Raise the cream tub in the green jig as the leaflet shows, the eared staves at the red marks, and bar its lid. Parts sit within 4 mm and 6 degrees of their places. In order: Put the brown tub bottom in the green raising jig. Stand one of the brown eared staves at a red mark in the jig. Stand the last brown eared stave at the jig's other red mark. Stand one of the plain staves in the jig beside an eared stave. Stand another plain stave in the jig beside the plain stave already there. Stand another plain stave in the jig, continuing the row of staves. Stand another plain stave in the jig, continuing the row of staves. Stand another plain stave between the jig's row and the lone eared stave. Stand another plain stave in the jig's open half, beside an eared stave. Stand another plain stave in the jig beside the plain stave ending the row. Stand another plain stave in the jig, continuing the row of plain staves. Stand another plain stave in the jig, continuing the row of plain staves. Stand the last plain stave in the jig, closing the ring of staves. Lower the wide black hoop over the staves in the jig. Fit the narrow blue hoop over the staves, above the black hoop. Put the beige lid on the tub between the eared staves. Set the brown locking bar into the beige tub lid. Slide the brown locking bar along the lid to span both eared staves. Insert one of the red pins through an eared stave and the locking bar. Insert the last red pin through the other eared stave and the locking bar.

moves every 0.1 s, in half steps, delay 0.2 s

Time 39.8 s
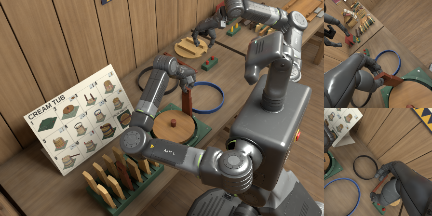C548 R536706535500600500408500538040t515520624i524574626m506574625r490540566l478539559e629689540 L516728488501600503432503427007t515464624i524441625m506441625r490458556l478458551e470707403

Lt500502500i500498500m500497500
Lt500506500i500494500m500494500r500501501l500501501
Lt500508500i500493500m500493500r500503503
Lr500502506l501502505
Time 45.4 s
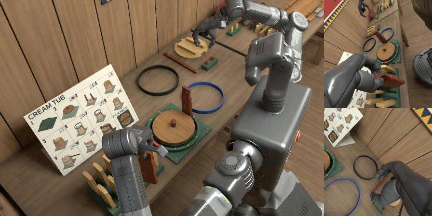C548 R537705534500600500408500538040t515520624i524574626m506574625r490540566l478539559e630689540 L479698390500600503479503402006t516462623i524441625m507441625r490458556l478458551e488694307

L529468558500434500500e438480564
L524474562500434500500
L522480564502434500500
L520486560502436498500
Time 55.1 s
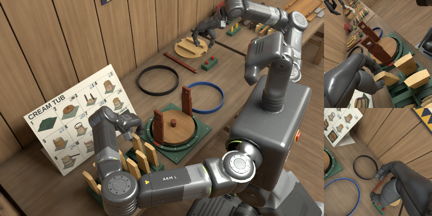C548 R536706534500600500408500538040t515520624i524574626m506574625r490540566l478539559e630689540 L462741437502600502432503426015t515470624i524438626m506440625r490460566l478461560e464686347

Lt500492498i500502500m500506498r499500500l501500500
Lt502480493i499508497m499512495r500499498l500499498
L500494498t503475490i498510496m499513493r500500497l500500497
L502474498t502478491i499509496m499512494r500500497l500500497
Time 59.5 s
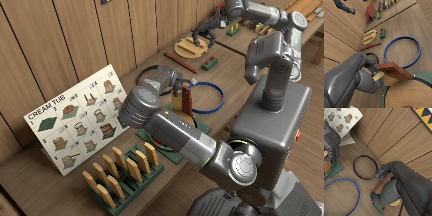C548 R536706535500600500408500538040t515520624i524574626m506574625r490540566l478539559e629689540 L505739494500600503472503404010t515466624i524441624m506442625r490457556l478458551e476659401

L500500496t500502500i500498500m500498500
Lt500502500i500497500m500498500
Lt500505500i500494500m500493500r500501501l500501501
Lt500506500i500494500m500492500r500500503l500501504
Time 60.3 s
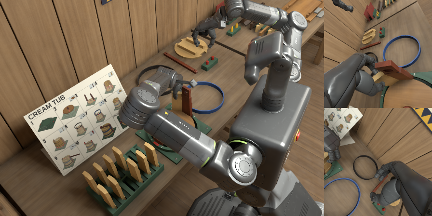C548 R536706535500600500408500538040t515520624i524574626m506574625r490540566l478539559e629689540 L505740494500600503472503404027t515474624i524432625m506432625r490458559l478460554e476661401

L497440494l500500502
L482428476500504500500r500500502
L464432453500510500500r500500502l500500501
L441444423500516500500e460522409
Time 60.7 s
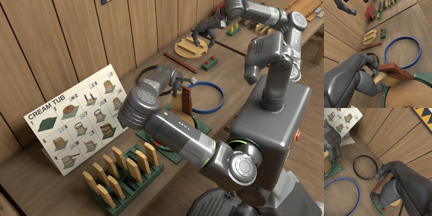C548 R536706535500600500408500538040t515520624i524574626m506574625r490540566l478539559e629690540 L505735494500600503472503404028t515475624i524432626m506431625r490460564l479461559e475659399

L427452404500520500500e460526389
L424460388500522498500e465532383
L427466382498522498500
L436476375498522500500
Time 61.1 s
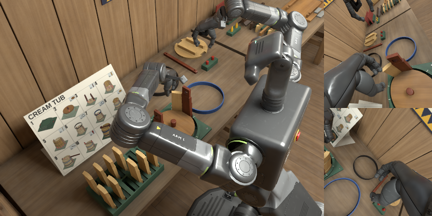C548 R536706535500600500407500538040t515520624i524574626m506574625r490540566l478539559e629690540 L495724482500600504464503407028t515475624i524432626m506431625r490460566l478461560e469662383

L444486371498524500500e492542386
L456504365498524500500e501542381
L466518365500524498500e510544389
L479532361498524498500e518546388
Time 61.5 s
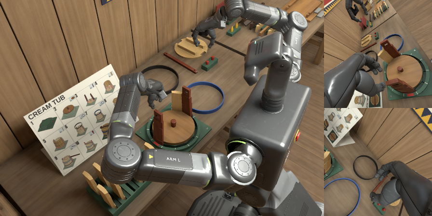C548 R536706535500600500408500538040t515520624i524574626m506574625r490540566l478539559e629690540 L482719459501600503451503413028t515475624i524432626m506431625r490460566l478461560e465670360

L488542367498524498500e525546395
L496552394498520500500e525538417
L501558426498514500500
L503540462
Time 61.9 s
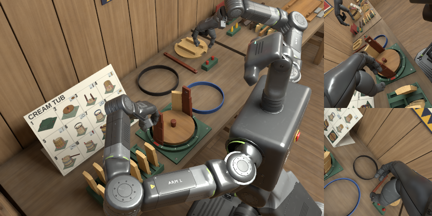C548 R536706534500600500408500538040t515520624i524574626m506574625r490540566l478539559e630690540 L477724433502600503438504422028t515475624i524432626m506431625r490460566l478461560e468678338

L501518486
hold
L500500500
hold
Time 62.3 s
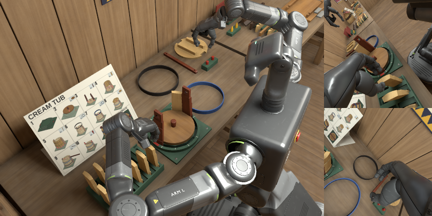C548 R536706534500600500408500538040t515520624i524574626m506574625r490540566l478539559e630689540 L477732423502600503433503426028t515475624i524432626m506431625r490460566l478461560e471683331

hold
hold
L500500500
hold
L500500500
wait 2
L500516500
L500534502500502498500
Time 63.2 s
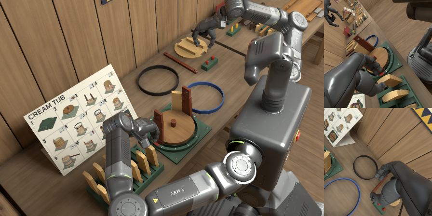C548 R536706534500600500408500538040t515520624i524574626m506574625r490540566l478539559e630689540 L477732424502600502433503426028t515475624i524432626m506431625r490460566l478461560e470683331

L500546502
L498542502t500498500i500503500m500503500
L498526500t500492500i500506500m500508500
L500510498t500490500m500505500
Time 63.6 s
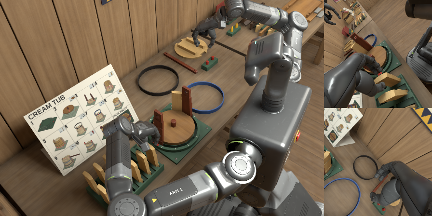C548 R536706534500600500408500538040t515520624i524574626m506574625r490540566l478539559e630689540 L477739424503600502433503426028t515475624i524432626m506432625r490460566l478461560e470685332

Lt500496500i500506500m500505500
Lt500497500i500505500m500504500
Lt501494498i499504498m500504498l501500499
Lt502484495i499507497m500507497r500499498l501500497
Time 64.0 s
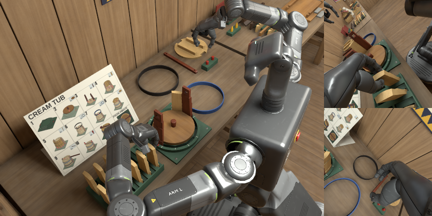C548 R536706534500600500408500538040t515520624i524574626m506574625r490540566l478539559e630689540 L477741424503600502433503426013t515467624i524439626m506439626r490460566l478461560e469686332

Lt502479492i498509497m500509496r500500497
L500494500t502482493m500508496r500500497l501500497
L500476498i498510497m499509496r500500497l501500497
L500454500t501484494r500500497
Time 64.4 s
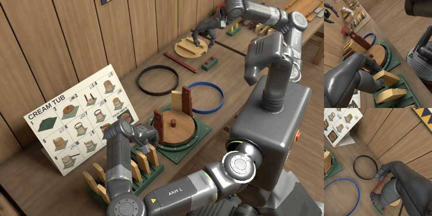C548 R536706534500600500408500538040t515520624i524574626m506574625r490540566l478539559e630689540 L477741424503600502433503426009t515465624i523440625m506440625r490460563l479461557e469686332

Re500502500 L498444502500498500500t501485495i499509497m499508497r500500497l500500498e504476500
L497444510500496500500i499508497m500507497r500499497l500500498e501474506
L489448531500488500500t501486495i499507497l500499498e494472523
L477452560500478500500t501487496m500506498r500499498l500499498e486472541
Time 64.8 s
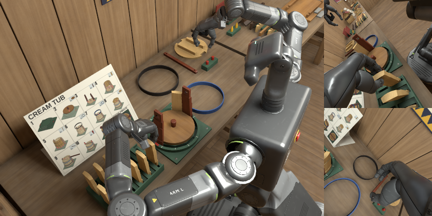C548 R536706534500600500408500538040t515520624i524574626m506574625r490540566l478539559e630690540 L477733424503600502433504426009t515465624i523441625m506441625r490460560l479461554e470684332

L466458591500468500500i499506498r500499498e478468568
L462466612500460500500l500499499e477466582
L469472621502454500500m500506497r499499499e482460592
L479478624502450502500t501488496r499499499l500499499e490452593
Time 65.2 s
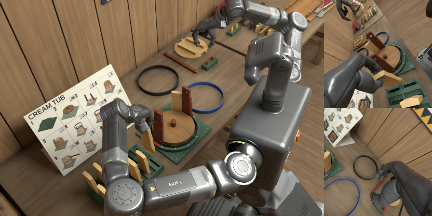C548 R536706534500600500408500538040t515520624i524574626m506574625r490540566l478539559e629690540 L472725437503600502446503416010t515465624i523440625m506441625r490459557l479460552e467679339

L502486626502448502500e499444597
L527496622502446502500e509436600
L553508616502444502500e526418606
L570516610502444502500e545406618
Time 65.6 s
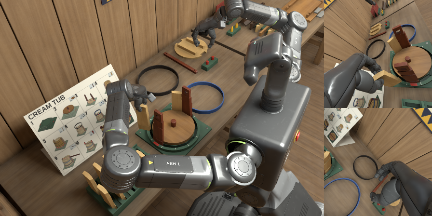C548 R536706535500600500408500538040t515520624i524574626m506574625r490540566l478539559e629690540 L470722461502600503475503403010t515465624i523440625m506440625r490458556l478458551e465670357

L580524603502446502500e566400633
L581532595502450502500e575422638
L572532580502458502500e557464617
L558530563502466502500e532504591
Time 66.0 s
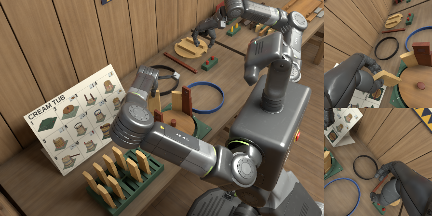C548 R536706535500600500408500538040t515520624i524574626m506574625r490540566l478539559e629690540 L483725483500600503511503401010t515465624i523440625m506440625r490458556l478458551e472654380

L534516537504480500500e513514551
L515506513502490500500e504510524
Le501502506
hold
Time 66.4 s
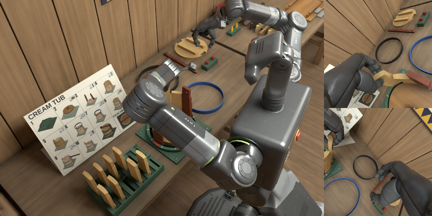C548 R536706535500600500408500538040t515520624i524574626m506574625r490540566l478539559e629690540 L492730494499600504530504405010t515465624i523440625m506440625r490458556l478458551e480651398

L502498498
L504502498502502500500
L509508493504502502500e492510497
L511516489504502502500e488518497
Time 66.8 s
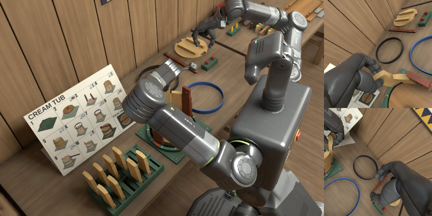C548 R536706534500600500408500538040t515520624i524574626m506574625r490540566l478539559e629689540 L492730494499600504531504405010t515465624i523440625m506440625r490458556l478458551e480651399

L511522489e484526499
L505524493502500500500e484528501
L502524496e484530503
L500518498e486526503
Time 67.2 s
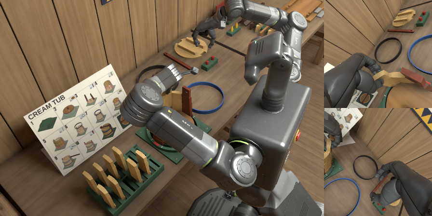C548 R536706535500600500408500538040t515520624i524574626m506574625r490540566l478539559e629690540 L494734493498600506530506405010t515465624i523440625m506440625r490458556l478458551e478654398

hold
L500500498
hold
hold
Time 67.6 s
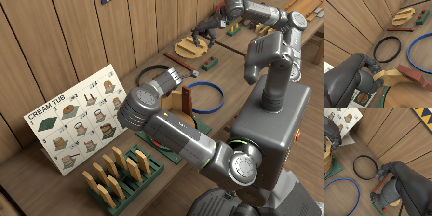C548 R536706535500600500408500538040t515520624i524574626m506574625r490540566l478539559e629689540 L494737493498600507530507405010t515465624i523440625m506440625r490458556l478458551e475659399

L502512498e492520505
L502524498t501491497i500505499m500505498r500499500e484538505
L502522496t500497499i500502499m500502499e484536501
L500508496t500501500i500499500m500499500r500501500
Lt500501500r500501500
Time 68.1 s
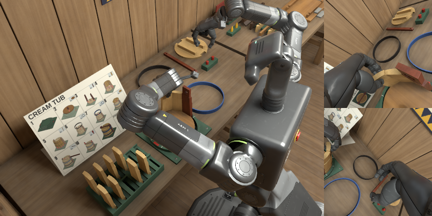C548 R537706535500600500408500538040t515520624i524574626m506574625r490540566l478539559e629690540 L494740493498600506530507405010t515465624i523440625m506440625r490458556l478458551e474662399

Lt500501500i500498500m500498500
Lt500502500i500497500m500497500
Lt500506500i500494500m500494500r500500501l500501501
Lt500507500i500494500m500494500r500502503
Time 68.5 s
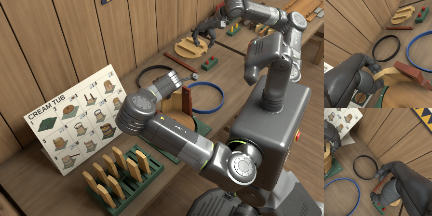C548 R536706535500600500408500538040t515520624i524574626m506574625r490540566l478539559e629690540 L494741493498600507530507405014t515467624i524439625m506439625r490458556l478458551e473664399

Lr500501506l500501504
Lr500501504
L500492498r500500503l501501506
L500466498r500500502l501501504
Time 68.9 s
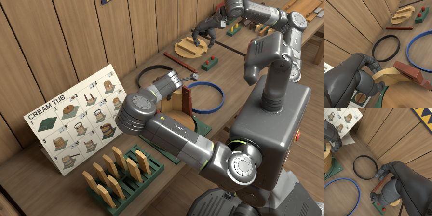C548 R536706535500600500408500538040t515520624i524574626m506574625r490540566l478539559e629690540 L494741493498600506530507405026t515474624i524432625m506432625r490460559l478460553e473664399

L497438492500502500500r500500502l501501504
L491422465500514500500r500500502
L480424432500526500500r500500502
L468434396500538500500r500500502e476484374
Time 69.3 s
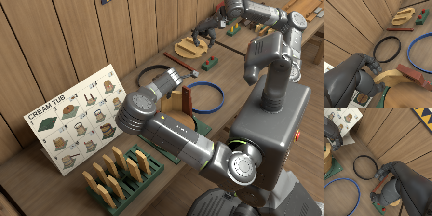C548 R536706535500600500408500538040t515520624i524574626m506574625r490540566l478539559e629690540 L494736493498600506530507405028t515474624i524432625m506432625r490460563l479461558e473661397

L463444377498544500500
L460456367498550500500
L457468363498552498500
L457482361498554498500
